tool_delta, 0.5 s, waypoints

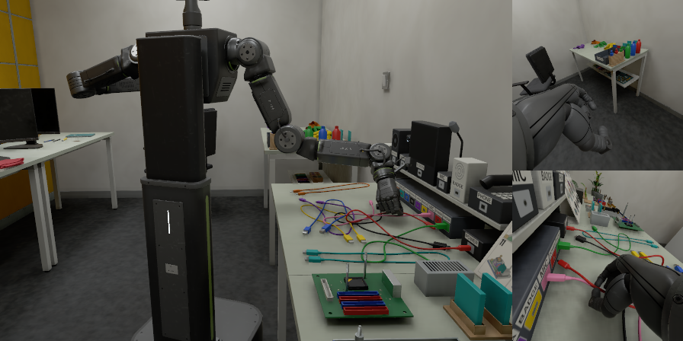R 426 383 1062, 40 90 -19, -44 1 -90, 0, tips 14 32 91, 16 46 93, 5 36 62, -8 34 55, -18 33 50. L -373 142 1823, 48 87 -13, -25 0 -97, 20, tips 14 -17 91, 14 -62 91, 5 -36 62, -8 -34 55, -18 -33 50. Base. Camera 404, 0 22 97, 100 1 0

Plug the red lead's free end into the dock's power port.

R500500500500500500501t503520487i504481485m500500497r500500497l501500498 L500501500500500500500
